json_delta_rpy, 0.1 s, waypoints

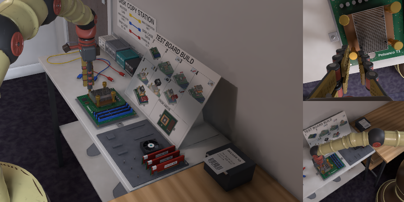R 591 591 78, -1 0 -100, -27 -96 0, 15. Camera 42 -562 830, 51 67 -55, 81 -58 4

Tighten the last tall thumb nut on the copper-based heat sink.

{"arm": {"position": {"x": 1.6, "y": 0.7, "z": 0.6}, "rotation": {"roll": 0.4, "pitch": -0.1, "yaw": -57.9}, "grip": 0.00}}
